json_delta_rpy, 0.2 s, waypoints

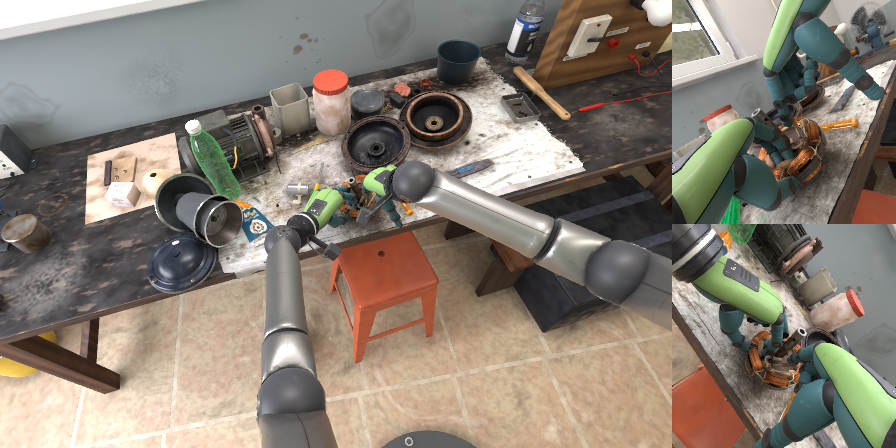R 659 -2 81, 6 -18 -98, 94 35 0, 72, tips 15 -12 123, 15 106 124, 6 44 74, -10 40 66, -22 39 59. L 700 68 34, 28 -51 -81, -65 53 -55, 21, tips 15 -30 124, 25 -64 125, 6 -68 125, -10 -42 56, -22 -42 51. Camera 161 197 779, 56 -10 -82, -25 -97 -5

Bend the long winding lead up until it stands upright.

{"right": {"position": {"x": -0.4, "y": 4.0, "z": 5.0}, "rotation": {"roll": 0.0, "pitch": -0.1, "yaw": -0.1}, "grip": 0.73, "thumb": {"thumb_x": -0.2, "thumb_y": 0.3, "thumb_z": 0.1}, "index": {"index_x": -1.0, "index_y": -3.8, "index_z": 0.9}, "middle": {"middle_x": -0.1, "middle_y": -0.3, "middle_z": 0.5}, "ring": {"ring_x": 0.0, "ring_y": 0.2, "ring_z": 0.1}, "little": {"little_x": 0.3, "little_y": -0.2, "little_z": 0.6}}, "left": {"position": {"x": 0.6, "y": 0.1, "z": 0.1}, "rotation": {"roll": -0.2, "pitch": 0.1, "yaw": 0.2}, "grip": 0.07, "thumb": {"thumb_x": 5.2, "thumb_y": -35.1, "thumb_z": -16.2}, "index": {"index_x": -3.5, "index_y": 18.8, "index_z": -7.1}, "middle": {"middle_x": -1.0, "middle_y": 17.7, "middle_z": -7.1}, "ring": {"ring_x": 0.0, "ring_y": -1.0, "ring_z": 0.0}, "little": {"little_x": 0.4, "little_y": 0.0, "little_z": -0.1}}}
